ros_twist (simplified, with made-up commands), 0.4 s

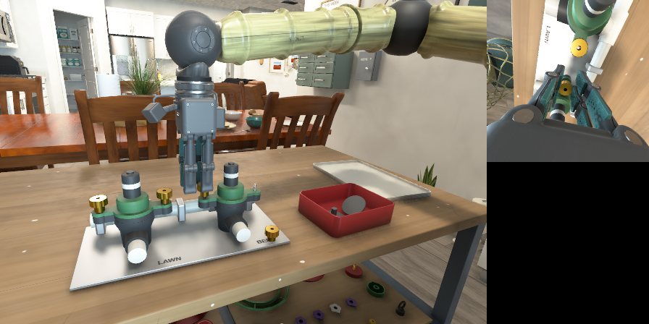R 651 235 918, 0 0 -100, 98 -20 0, 23. Camera 221 424 1105, 79 -53 -31, -55 -83 4

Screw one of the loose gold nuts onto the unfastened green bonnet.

twist: {linear: {x: 0.023, y: -0.018, z: -0.001}, angular: {x: 0.00, y: -0.01, z: -2.02}}
gripper: {position: 0.019}
